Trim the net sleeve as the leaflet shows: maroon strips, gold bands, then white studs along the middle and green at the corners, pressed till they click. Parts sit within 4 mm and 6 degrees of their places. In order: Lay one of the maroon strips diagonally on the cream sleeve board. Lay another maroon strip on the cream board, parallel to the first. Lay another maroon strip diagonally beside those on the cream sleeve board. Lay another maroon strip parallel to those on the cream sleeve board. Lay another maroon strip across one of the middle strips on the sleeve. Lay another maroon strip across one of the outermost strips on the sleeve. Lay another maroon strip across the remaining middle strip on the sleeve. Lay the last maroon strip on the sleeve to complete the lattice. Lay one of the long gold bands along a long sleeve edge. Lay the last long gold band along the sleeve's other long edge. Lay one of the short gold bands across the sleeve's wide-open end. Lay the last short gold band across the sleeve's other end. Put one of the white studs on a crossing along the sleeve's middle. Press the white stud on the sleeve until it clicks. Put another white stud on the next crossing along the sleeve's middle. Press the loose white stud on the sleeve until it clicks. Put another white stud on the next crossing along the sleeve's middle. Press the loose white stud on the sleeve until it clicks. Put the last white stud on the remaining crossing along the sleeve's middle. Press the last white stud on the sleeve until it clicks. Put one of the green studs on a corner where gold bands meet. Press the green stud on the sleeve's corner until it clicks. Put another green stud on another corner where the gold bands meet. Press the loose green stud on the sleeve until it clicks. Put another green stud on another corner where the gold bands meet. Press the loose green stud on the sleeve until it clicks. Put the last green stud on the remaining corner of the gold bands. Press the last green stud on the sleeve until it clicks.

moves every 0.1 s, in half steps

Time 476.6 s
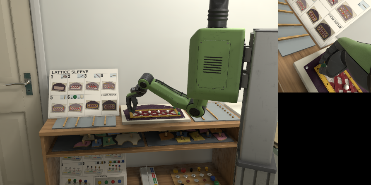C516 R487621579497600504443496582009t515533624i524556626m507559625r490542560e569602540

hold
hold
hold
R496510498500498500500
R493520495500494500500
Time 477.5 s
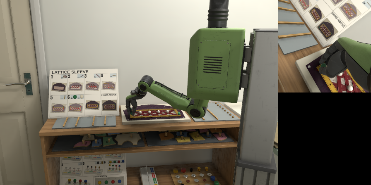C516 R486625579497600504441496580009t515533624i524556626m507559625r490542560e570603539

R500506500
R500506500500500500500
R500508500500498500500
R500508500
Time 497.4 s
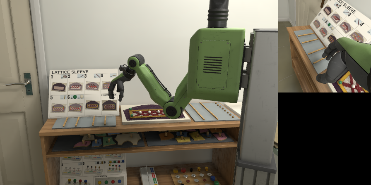C516 R467593552487598484433503574052t515513624i523580625m507580625r490540566e539599528

R496492493499498501500
R499500499
hold
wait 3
R500502500
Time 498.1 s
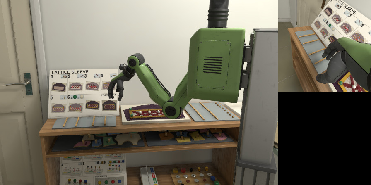C516 R467593552486598483433503574052t515513624i523580625m507580625r490540566e538599527

hold
hold
hold
hold
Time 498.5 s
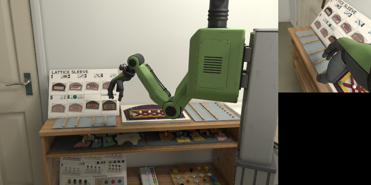C516 R467593552486598483433503574052t515513624i523580625m507580625r490540566e539599527

hold
hold
hold
hold
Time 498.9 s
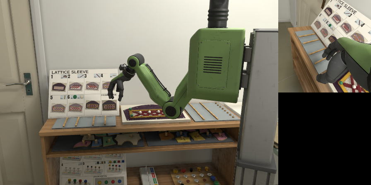C516 R467593552486598483433503574052t515513624i523580625m507580625r490540566e539599527

done
